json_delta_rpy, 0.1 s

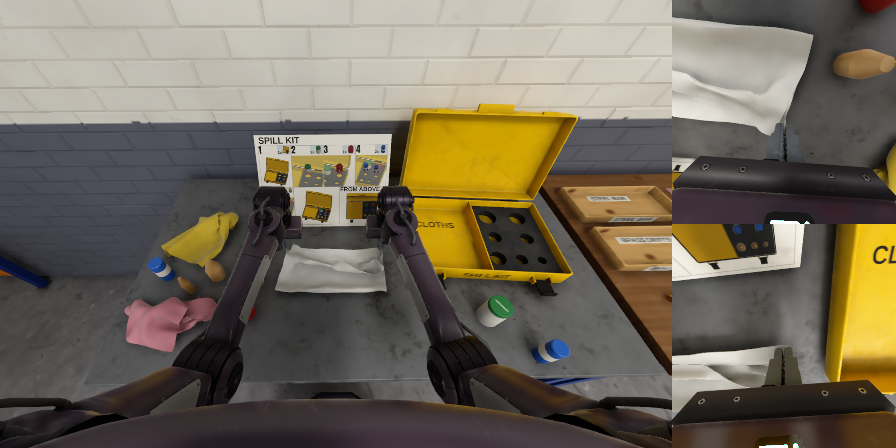R 568 -139 61, 6 0 -100, 1 -100 0, 2. L 565 149 61, 5 0 -100, -1 100 0, 2. Base. Head 0 52. Camera 131 0 716, 62 0 -79, 0 -100 0

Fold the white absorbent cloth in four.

{"right": {"position": {"x": 0.0, "y": 0.6, "z": 10.9}, "rotation": {"roll": 0.3, "pitch": -1.9, "yaw": 0.0}, "grip": 0.03}, "left": {"position": {"x": -0.8, "y": 0.5, "z": 10.8}, "rotation": {"roll": -0.3, "pitch": -1.8, "yaw": 0.0}, "grip": 0.04}}
